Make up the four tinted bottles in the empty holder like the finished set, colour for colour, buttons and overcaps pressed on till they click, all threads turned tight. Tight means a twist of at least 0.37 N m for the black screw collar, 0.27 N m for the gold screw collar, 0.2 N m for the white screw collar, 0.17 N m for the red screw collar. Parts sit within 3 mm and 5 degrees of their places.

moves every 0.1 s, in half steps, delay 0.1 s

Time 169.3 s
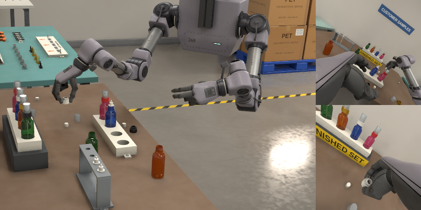C521 R419675712499600500406499466021t514529625i522565625m505565625r488543556l472540551e484662781 L527655691428534560564500577062t515491625i524415625m505414625r489460566l473463560e602680748

R526480489501462499500t502521493i499491497m500487494 L402540488
R526480486500462500500 L402540488
R528482488499462499500 L399540485
R526482489499464499500 L400542487
R525482488500462500500 L400542487
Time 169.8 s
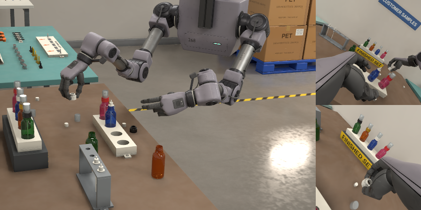C521 R426670709500600500424500435020t514529625i522565625m505565625r488543556l472540551e484664782 L499666687428534561564500577062t515491625i524415625m505414625r489460566l473463560e580672750

R525484488500462500500 L405540488
R525484488499464499500 L412538492
R528486488500462497500 L425536501
R526486489501462499500 L442530509
R526488489500464500500 L457526517
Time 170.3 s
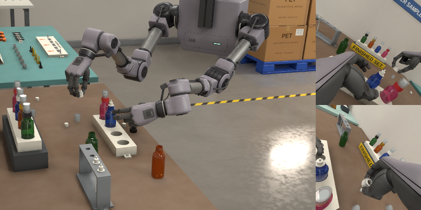C521 R434666705500600500452500412020t514529625i522565625m505565625r488543556l472540551e483662781 L474677686428534561565500576062t515491625i524415625m505414625r489460566l473463560e568657745

R526488489500464500500 L467522521
R526488489500462500500 L478516515
R525488488499462499500 L488508508
R528492488500462497500 L496502502
R528492488501464499500
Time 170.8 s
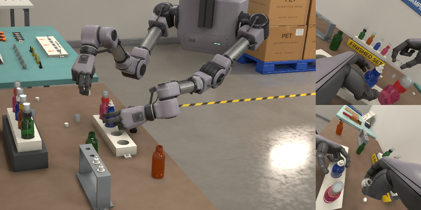C521 R441662702499600500486500401020t514529625i522565625m505565625r488543556l472540551e481659780 L466682691428534560564500577062t515491625i524415625m505414625r489460566l473463560e563653746

R526492489500464500500 L500500500
R525492488499464499500
R525494488499464499500
R526494489500462500500
R528494488500462500500
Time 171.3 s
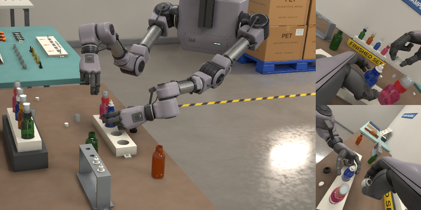C521 R448660699500600500522500402020t514529625i522565625m505565625r488543556l472540551e480655777 L465682691427534560563500577062t515491625i524415625m505414625r489460566l473463560e563653746

R528494488500462500500
R525496488500464500500
R525498488500464500500
R526498489500462500500
R526500489501464499500
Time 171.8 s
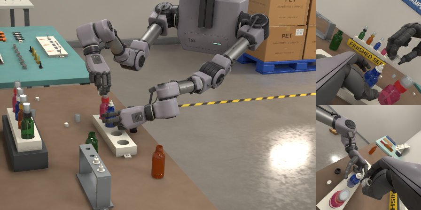C521 R456659696500600500555500416020t514529625i522565625m505565625r488543556l472540551e480648773 L465682691427534560563500577062t515491625i524415625m505414625r489460566l473463560e563653746

R528500488501464499500
R525500488500464500500
R521500489500468500500
R517500494499476499500
R508500497499488499500
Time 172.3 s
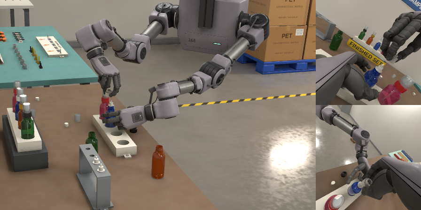C521 R463659693500600500580500440020t514529625i522565625m505565625r488543556l472540551e481637768 L465682691427534560563500577062t515491625i524415625m505414625r489460566l473463560e563653746

R504502498500494500500
hold
hold
hold
R500500500
Rt503522493i499492498
